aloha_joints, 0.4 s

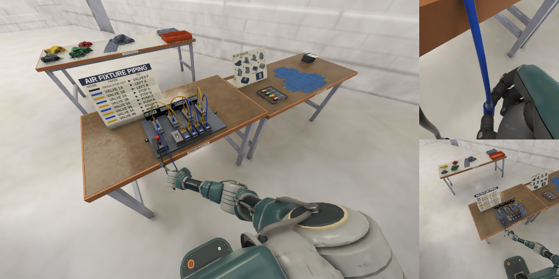R joints 28 4 -57 54 -5 -65 122, 544 -6 719, 15 29 -94, 50 -84 -19, 2, tips 18 34 106, 19 58 109, 7 43 66, -9 40 60, -20 37 56. Torso joints 846. Base. Head -23 50. Camera 124 -31 1563, 59 -25 -77, -39 -92 0
[0.483, 0.074, -0.998, 0.947, -0.094, -1.136, 2.127, 0.02, 0.018, 0.034, 0.106, 0.019, 0.058, 0.109, 0.007, 0.043, 0.066, -0.009, 0.040, 0.060, -0.020, 0.037, 0.056, 0.846, 0.000, 0.000, 0.000, -0.398, 0.880]

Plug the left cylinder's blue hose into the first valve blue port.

[0.477, 0.147, -0.999, 1.166, -0.053, -1.289, 2.099, 0.00, 0.020, 0.057, 0.091, 0.024, 0.034, 0.090, 0.007, 0.043, 0.066, -0.010, 0.040, 0.060, -0.019, 0.037, 0.056, 0.845, 0.000, 0.000, 0.000, -0.397, 0.878]
